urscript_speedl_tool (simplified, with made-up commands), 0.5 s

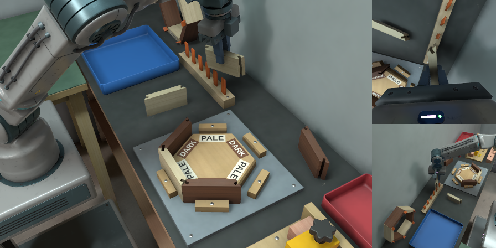R 61 524 818, 10 99 5, 62 -10 78, 17. Camera 654, -4 68 73, 100 7 0

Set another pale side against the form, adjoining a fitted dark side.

speedl(in_tool([-0.101, -0.232, -0.015, 0.12, 0.10, -0.95]), a=5)
rq_move(254)
